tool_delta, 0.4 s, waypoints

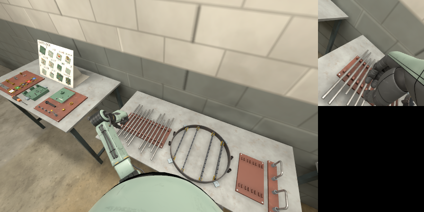R -257 772 511, 2 100 -2, 36 1 93, 15, tips 19 39 148, 31 74 150, 8 73 150, -13 48 80. Head -3 49. Camera 957, 0 75 66, 100 0 0

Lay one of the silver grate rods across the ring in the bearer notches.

R517540484502497451501t500500500i500500500m500500500r500500500
